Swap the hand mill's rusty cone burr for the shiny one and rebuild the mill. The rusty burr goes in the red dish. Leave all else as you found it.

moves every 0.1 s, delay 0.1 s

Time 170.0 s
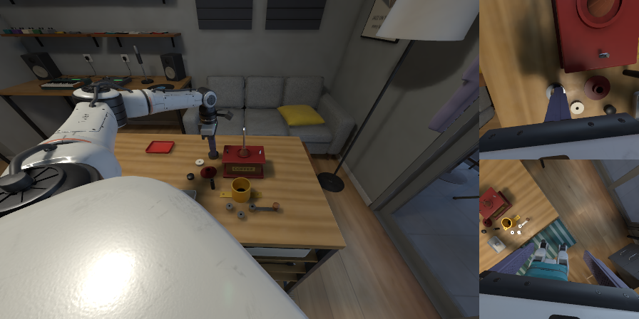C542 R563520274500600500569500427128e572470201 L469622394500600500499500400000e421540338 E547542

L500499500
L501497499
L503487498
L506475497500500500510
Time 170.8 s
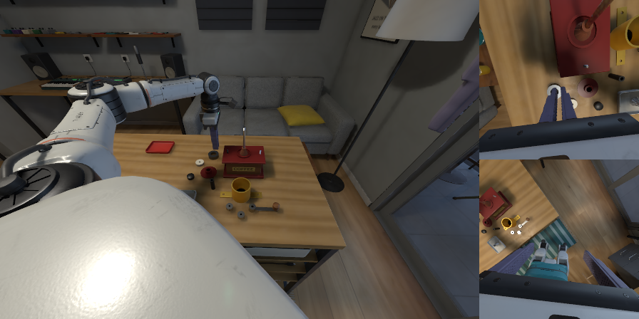C542 R563521274500600500569500427128e572470201 L476604390500600500499500400009e422536339 E547542

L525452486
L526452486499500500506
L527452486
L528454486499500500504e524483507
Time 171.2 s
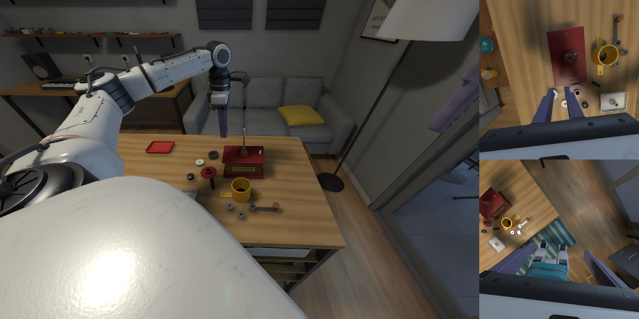C542 R563521274500600500569500427128e572470201 L488582384500600500500500400028e429532342 E547542

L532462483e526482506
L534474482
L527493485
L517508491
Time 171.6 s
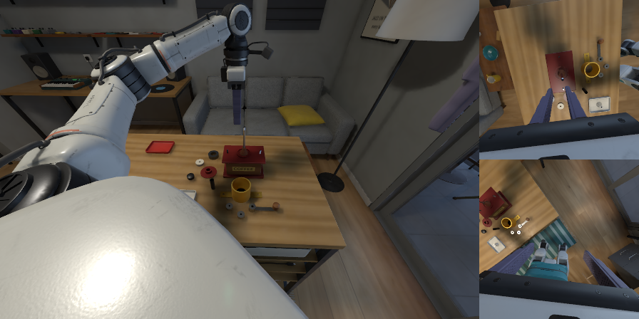C542 R563520274500600500569500427128e572470201 L501567377500600500499500400032e439526344 E547542

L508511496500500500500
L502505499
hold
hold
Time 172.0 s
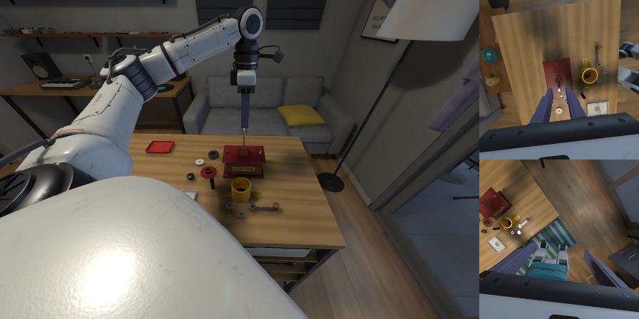C542 R563520274500600500569500427128e572470201 L504571375500600500499500400032e440527345 E547542

hold
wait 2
L500511500
L500522500
L500532500
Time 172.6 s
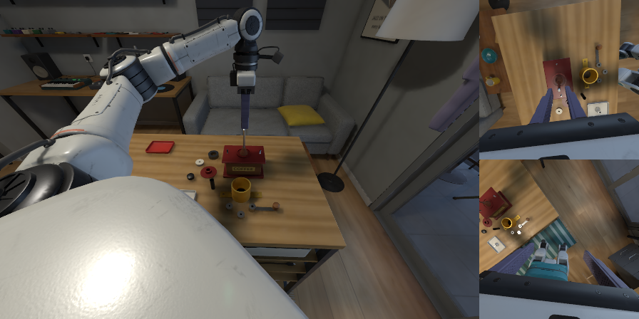C542 R563520274500600500569500427128e572470201 L504574375500600500499500400032e439528345 E547542

L500538500
L500540500
L500539500e494509499
L499532500
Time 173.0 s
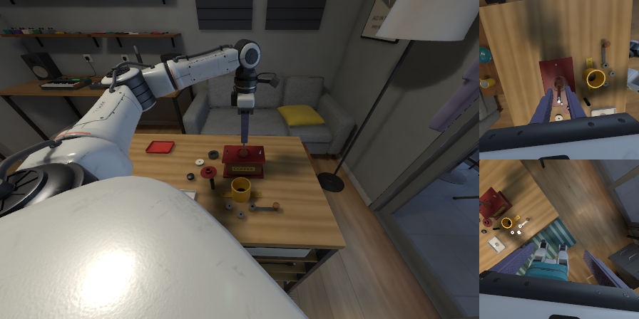C542 R563520274500600500569500427128e572470201 L505590375500600500499500400032e437534344 E547542

L500523500
L500513500
hold
hold
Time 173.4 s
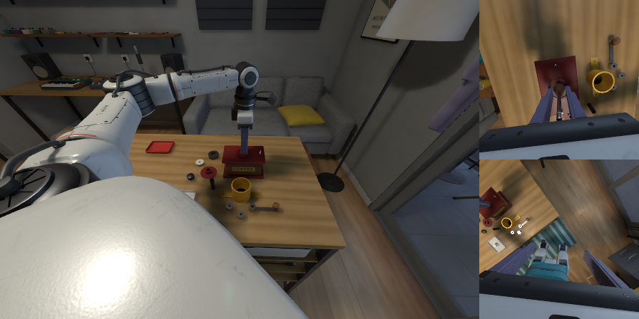C542 R563520274500600500569500427128e572470201 L504599375500600500499500400032e436535344 E547542

L500499500500500500468
hold
hold
hold
hold
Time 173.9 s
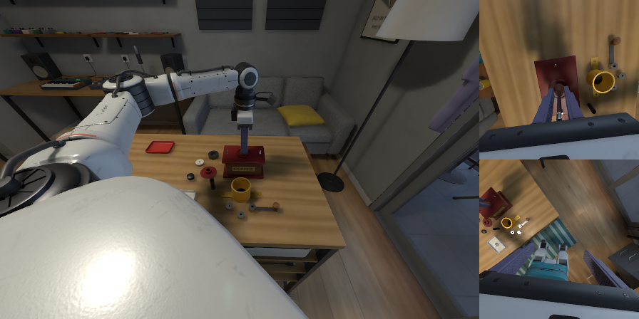C542 R563520274500600500569500427128e572470201 L504599375500600500499500400017e436535344 E547542

hold
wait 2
L500490500
L500479500
L501472500
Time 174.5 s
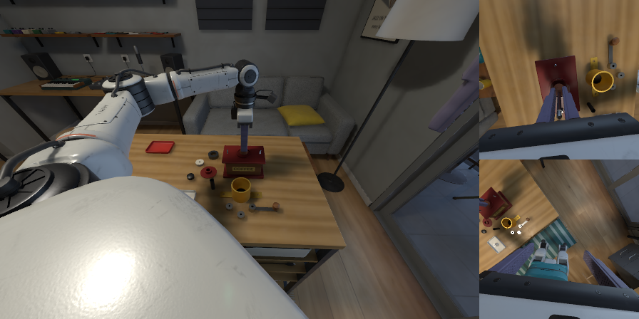C542 R563520274500600500569500427128e572470201 L504595375500600500499500400017e436534344 E547542

L501469500
L500468500
L500468500
L500469500
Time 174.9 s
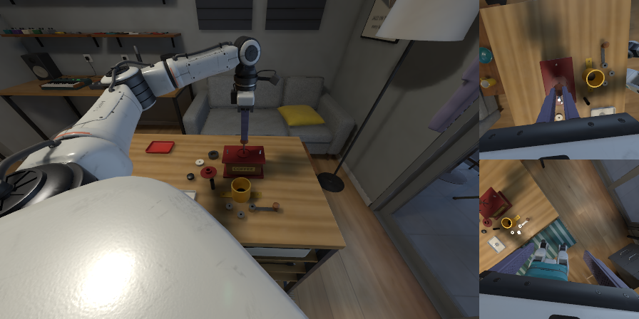C542 R563520274500600500569500427128e572470201 L504581375500600500499500400017e438531345 E547542

L500469500e506487500
L500469500e507486500
L498470501e505487499
L488478504501500500500e496492498
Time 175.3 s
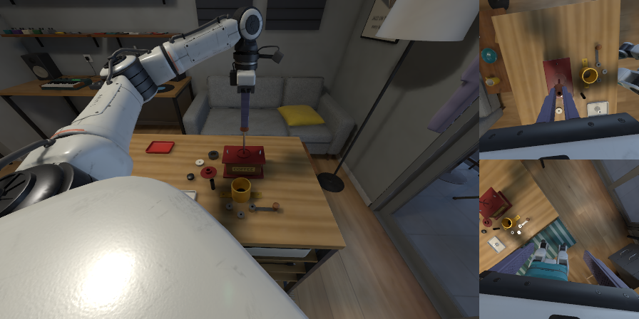C542 R563521274500600500569500427128e572470201 L504567376500600500499500400017e441525344 E547542

L476489507
L462505512501500501500
L452519516502500501500
L447525517502500501500
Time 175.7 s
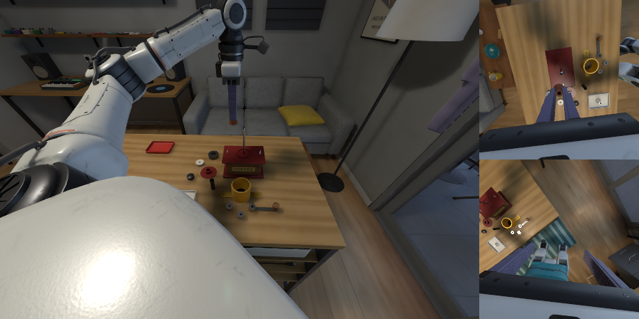C542 R563521274500600500569500427128e572470201 L489569380499600502499502400017e430528342 E547542

L446526517502500501500
L447526517502500501500
L447525517502500501500
L447525517502500501500
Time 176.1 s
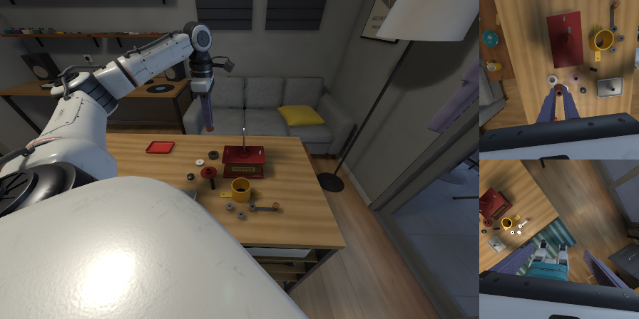C542 R563521274500600500569500427128e572470201 L465580387498600505499505400017e414534334 E547542

L447525517502500501500
L447525517502500501500
L447525517502500501500
L446525517502499501500
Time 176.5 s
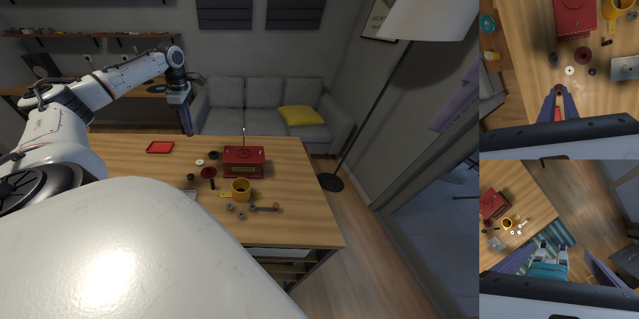C542 R563521274500600500569500427128e572470201 L442591395497600507499507400017e404537327 E547542

L446525517503499501500
L447525517503500502500
L447525517
L447525517502500501500e498503497
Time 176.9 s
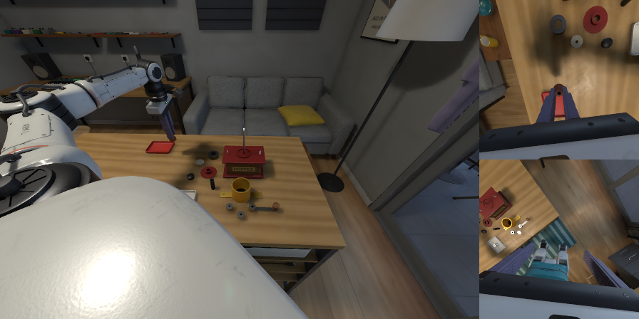C542 R563521274500600500569500427128e572470201 L418603402496599510499510400017e400538323 E547542

L450526517503500501500e500503500
L461526513e503502503
L475525509
L488518505501500501500
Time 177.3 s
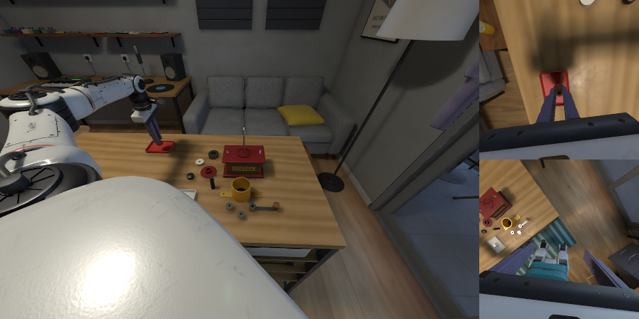C542 R563520274500600500569500428128e572470201 L400614407495599512499512401017e402538325 E547542

L497508501
L501502499
hold
L500500500
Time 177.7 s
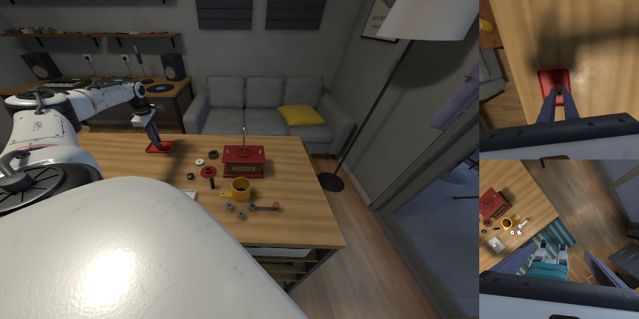C542 R563520274500600500569500427128e572470201 L399616408494599513499513401017e402538325 E547542

hold
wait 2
L500503500
L500507500
L500508500
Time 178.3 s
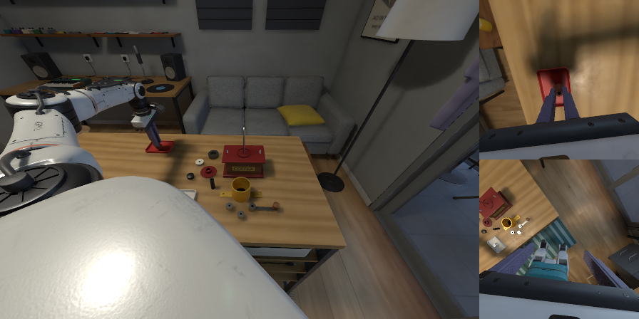C542 R563520274500600500569500427128e572470201 L399618408494599513499513401017e402538325 E547542

L501507500500500500515
L500504500
hold
L500500500
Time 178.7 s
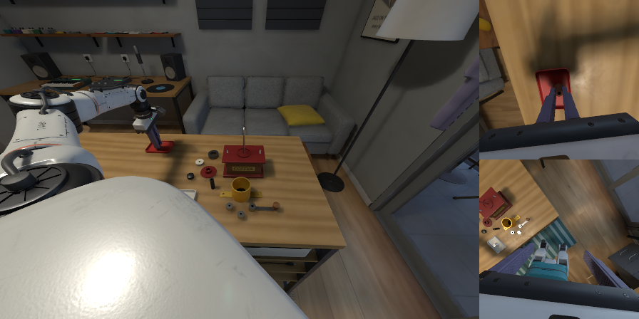C542 R563520274500600500569500427128e572470201 L399619408494599513499513401025e403538325 E547542

hold
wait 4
L501498499
L503491493
L505484484
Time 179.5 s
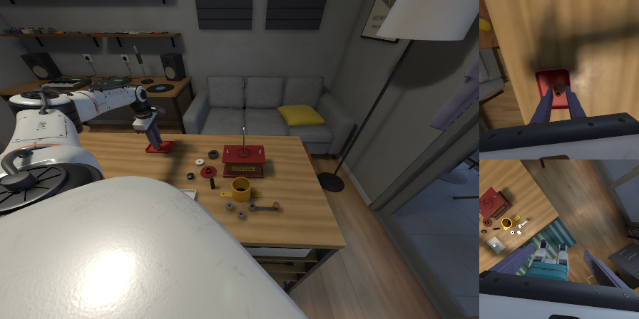C542 R563520274500600500569500427128e572469201 L400619407494599512499512401032e401538324 E547542

L508485467499500499500
L513490453498500499500
L515493446497500499500
L516495444497500498500e476498460
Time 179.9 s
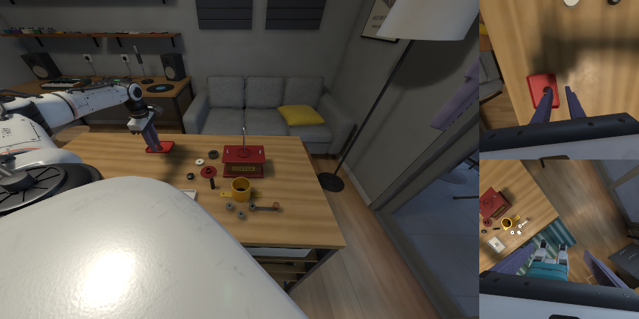C542 R563520274500600500569500427128e572470201 L404613392495599512499512401032e390536309 E547542

L519496444497500498500e481498463
L522497445496500498500e485496466
L527497447e490496473
L532498451496500499500e492498478
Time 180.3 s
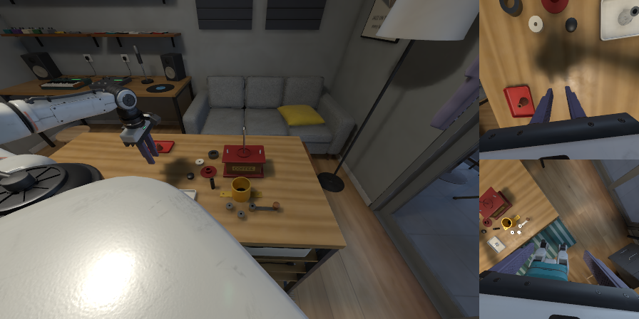C542 R563520274500600500569500427128e572470201 L413611368497600508499508400032e383534293 E547542

L536500453496500499500e496500487
L539501456496500498500e497499491
L540501457496500498500e499499497
L540501457e501500502
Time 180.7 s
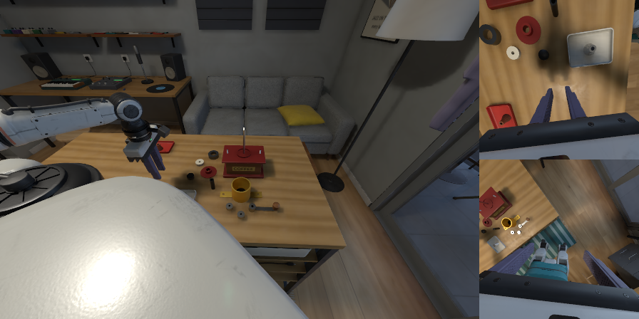C542 R563520274500600500569500427128e572469201 L429611348498600505499505400032e381534289 E547542

L540501458497500498500e502500505
L537502460496500498500e502500509
L527508471e503500512
L516513484e504501511
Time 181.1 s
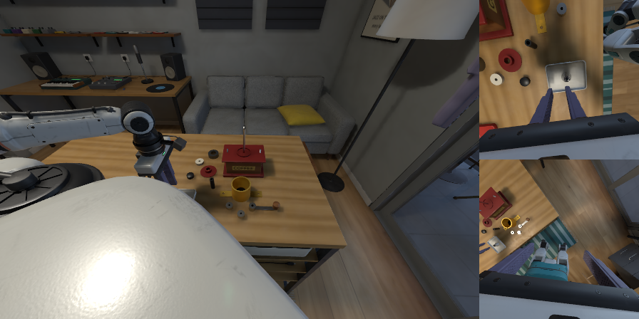C542 R563520274500600500569500428128e572469201 L446611331499600501500501400032e382534292 E547542

L507511493e502499506
Le500501501
L501500500
hold
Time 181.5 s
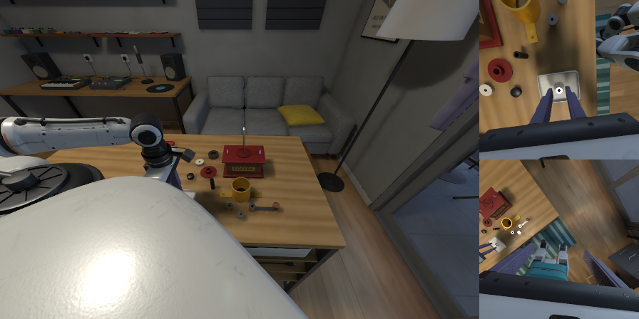C542 R563521274500600500569500428128e572470201 L449615328500600500500500400032e383535294 E547542

hold
hold
hold
L499506500
L499511500
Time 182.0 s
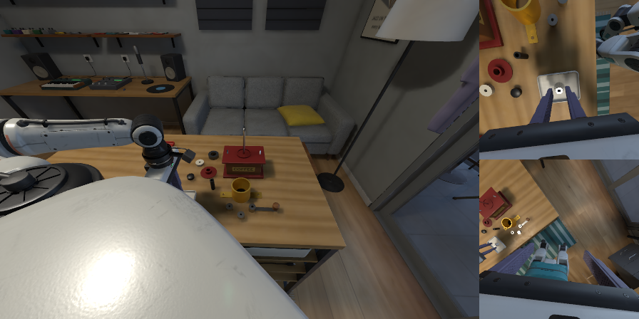C542 R563521274500600500569500427128e572470201 L449616328500600500500500400032e383535294 E547542

L500512500
L500510500
L500506500
hold
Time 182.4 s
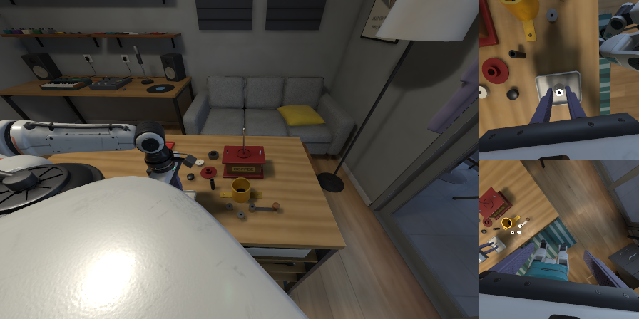C542 R563521274500600500569500427128e572470201 L448621328500600500500500400032e383534295 E547542

hold
L500499500500500500468
hold
L500500500
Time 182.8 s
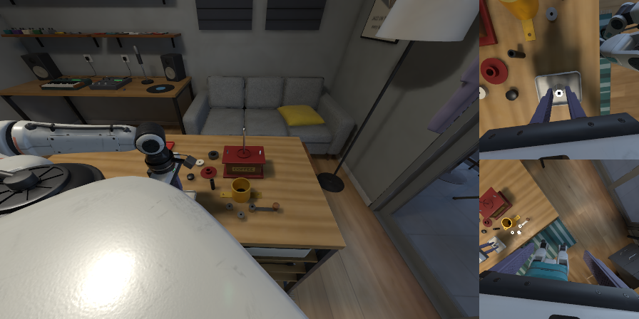C542 R563521274500600500569500427128e572470201 L448621328500600500500500400032e383534295 E547542

hold
hold
hold
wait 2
L500490500
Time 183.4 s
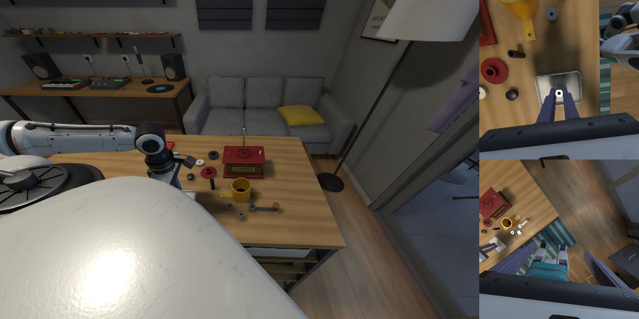C542 R563521274500600500569500427128e572470201 L448621328500600500500500400017e383534295 E547542

L501480501
L507472506e503505505
L515467512e507508518
L525465521
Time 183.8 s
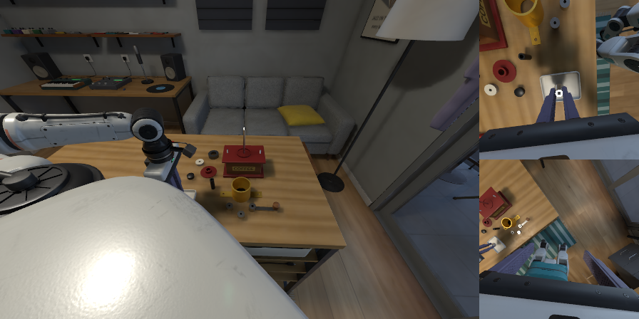C542 R563519274500600500569500428128e572469201 L451608331500600500500500400017e384535298 E547542

L533467528
L537469530
L537469530
L537469530
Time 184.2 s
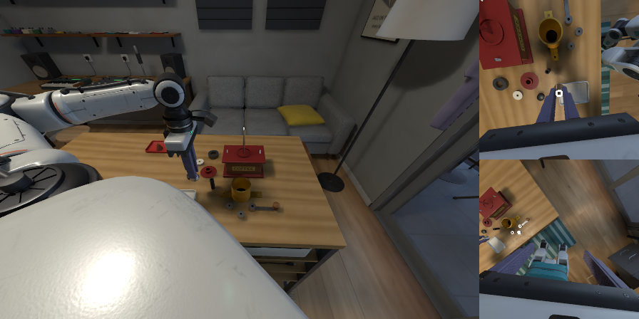C542 R563520274500600500569500427128e572469201 L466594344500600500500500400017e396536319 E547542

L537469530
L537469531
L537469530
L537469530e545491526
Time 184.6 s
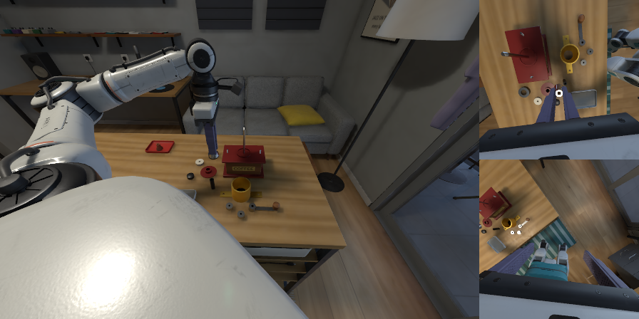C542 R563520274500600500569500427128e572469201 L483580357500600499500499400017e415536335 E547542

L536468530
L536468531
L535472529501501500500e543482513
L530483525e533482507
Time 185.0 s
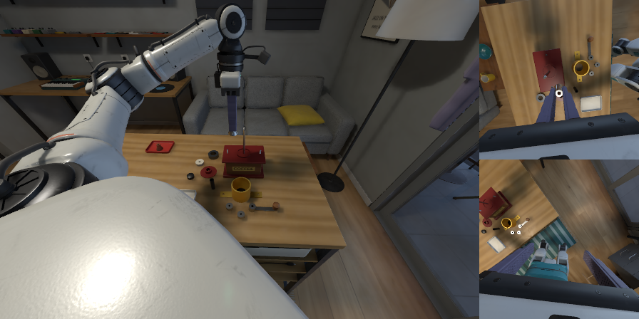C542 R563520274500600500569500427128e572469201 L498567370499600499499499400017e435529344 E547542

L522495519e522486503
L511504511e509494501
L503506504
hold
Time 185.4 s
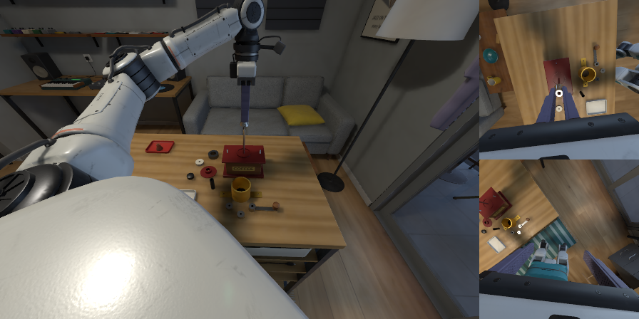C542 R563520274500600500569500428128e572469201 L505567375500600500499500400017e442526345 E547542

hold
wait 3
L500501500
L500504500
L500506500
